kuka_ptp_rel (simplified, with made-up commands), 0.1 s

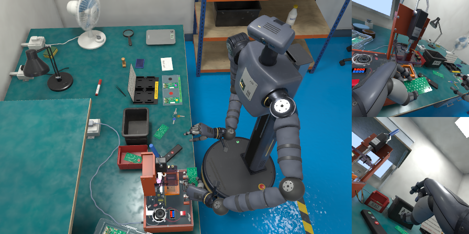R joints -9 -2 -56 92 -110 -73 95, 414 10 134, 86 -26 -45, 43 -11 89, 37, tips 15 11 125, 15 83 125, 7 44 74, -10 40 66, -21 39 60. L joints 63 69 -100 87 -4 38 131, 484 255 152, -23 -82 -53, -96 28 -2, 19, tips 15 -23 124, 15 -69 125, 7 -45 63, -10 -43 55, -22 -42 51. Torso joints 738. Base. Camera 760 838 1542, -19 -56 -81, -95 32 0

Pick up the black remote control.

R: PTP_REL {A1 1.81, A2 -0.10, A3 -0.91, A4 -0.19, A5 4.10, A6 -2.31, A7 1.14}
R: GRIP(36.9)
L: PTP_REL {A1 0.66, A2 0.05, A3 -0.35, A4 -1.26, A5 -0.82, A6 0.61, A7 0.60}
L: GRIP(3.7)
